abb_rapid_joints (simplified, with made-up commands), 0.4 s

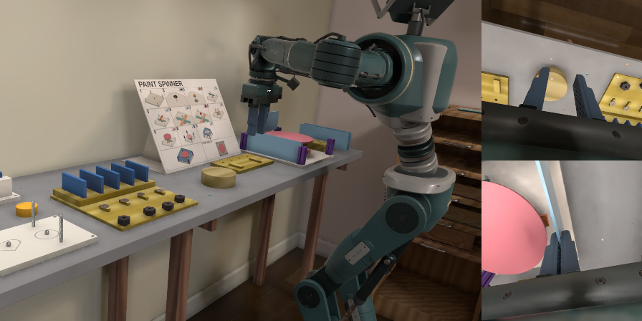R joints 82 22 -81 69 -99 93 -44, 565 -124 133, 0 0 -100, 100 0 0, 2. L joints 81 99 -77 134 94 -92 36, 280 382 179, 0 0 -100, -1 100 0, 34. Torso joints 390. Base. Camera -314 1342 389, 53 -81 -25, -81 -57 10
T_ROB_R: MoveAbsJ [82.0,21.9,-80.7,68.6,-99.0,93.2,-44.2], v10, fine, tool0;
T_ROB_R: g_MoveTo 1.8;
T_ROB_L: MoveAbsJ [80.7,98.7,-76.5,133.6,94.0,-92.1,35.7], v10, fine, tool0;
T_ROB_L: g_MoveTo 33.8;
Set_torso [390.3];
Set_base [0.0,0.0,0.0];

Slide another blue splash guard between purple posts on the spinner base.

T_ROB_R: MoveAbsJ [81.1,21.8,-81.0,68.4,-99.5,92.3,-44.4], v30, fine, tool0;
T_ROB_R: g_MoveTo 0.0;
Set_base [-0.1,0.0,0.0];
